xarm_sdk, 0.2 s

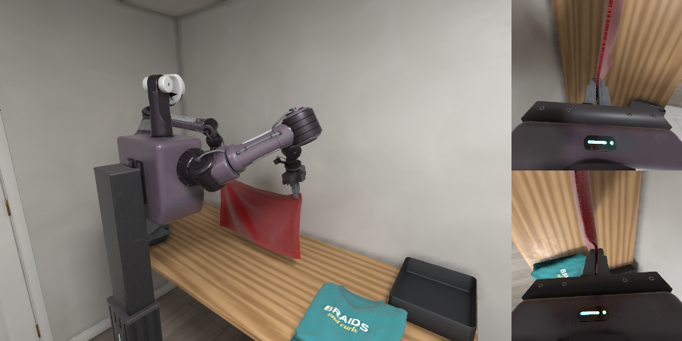R 515 -255 401, 25 0 -97, 97 0 25, 3. L 515 221 402, 24 0 -97, -97 0 -24, 3. Base. Camera -413 -844 779, 73 64 -24, 66 -75 0
right.set_servo_cartesian([515.2, -255.3, 401.3, 165.8, -0.1, 89.9])
right.set_gripper_position(22)
left.set_servo_cartesian([515.5, 220.6, 401.9, -165.9, 0.1, -90.1])
left.set_gripper_position(22)
base.move(0.0, 0.0, 0.0)

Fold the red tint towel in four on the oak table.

right.set_servo_cartesian([515.2, -255.5, 401.4, 165.8, 0.0, 90.0])
right.set_gripper_position(4)
left.set_servo_cartesian([515.5, 220.8, 402.0, -165.8, 0.2, -90.2])
left.set_gripper_position(3)
base.move(0.0, -0.1, 0.0)
